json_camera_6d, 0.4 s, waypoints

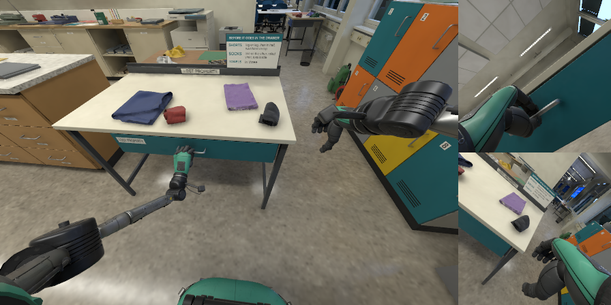R 265 -40 444, 3 56 83, 6 -83 55, 56, tips 15 11 125, 21 82 125, 4 82 125, -12 83 122, -28 84 109. L -180 -5 751, 10 -43 90, -3 90 44, 0, tips 16 -38 123, 20 -50 125, 4 -51 124, -13 -52 122, -28 -51 109. Base. Head 6 36. Camera 1232, -2 -68 -73
{"right": {"position": [0.265, -0.040, 0.444], "rotation": [-0.998, -0.031, 0.057, 0.057, -0.831, 0.554], "gripper": 0.056, "thumb": [0.015, 0.011, 0.125], "index": [0.021, 0.082, 0.125], "middle": [0.004, 0.082, 0.125], "ring": [-0.012, 0.083, 0.122], "little": [-0.028, 0.084, 0.109]}, "left": {"position": [-0.180, -0.005, 0.751], "rotation": [0.995, 0.069, -0.077, -0.028, 0.899, 0.438], "gripper": 0.000, "thumb": [0.016, -0.038, 0.123], "index": [0.020, -0.050, 0.125], "middle": [0.004, -0.051, 0.124], "ring": [-0.013, -0.052, 0.122], "little": [-0.028, -0.051, 0.109]}, "base": [0.000, 0.000, 0.000], "head": [0.099, 0.620]}

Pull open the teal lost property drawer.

{"right": {"position": [0.265, -0.040, 0.443], "rotation": [-0.998, -0.031, 0.057, 0.057, -0.831, 0.553], "gripper": 0.056, "thumb": [0.015, 0.011, 0.125], "index": [0.021, 0.082, 0.125], "middle": [0.004, 0.082, 0.125], "ring": [-0.012, 0.083, 0.122], "little": [-0.028, 0.084, 0.109]}, "left": {"position": [-0.181, -0.001, 0.745], "rotation": [0.995, 0.061, -0.082, -0.019, 0.899, 0.437], "gripper": 0.000, "thumb": [0.020, -0.072, 0.106], "index": [0.020, -0.031, 0.115], "middle": [0.005, -0.045, 0.120], "ring": [-0.012, -0.045, 0.119], "little": [-0.028, -0.050, 0.109]}, "base": [0.000, 0.000, 0.000], "head": [0.097, 0.621]}
